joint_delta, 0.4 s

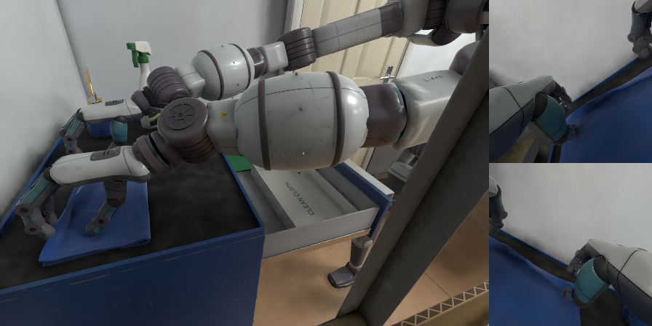R joints 80 15 -71 34 32 -21 46, 1088 -162 201, 46 9 -88, 89 -2 46, 39, tips 21 28 153, 30 88 154, 6 87 154. L joints 82 7 -80 34 15 -32 63, 1082 73 202, 46 8 -88, -89 1 -46, 40, tips 22 -28 153, 30 -88 154, 6 -87 154. Torso joints 557. Base. Camera 926 425 507, -33 -78 -53, -93 36 5

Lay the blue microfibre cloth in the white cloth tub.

R522560492613668360410503t500499500i500501500m500502500 L531539491606659350371501t499501500i500500500m500498500 B500500500
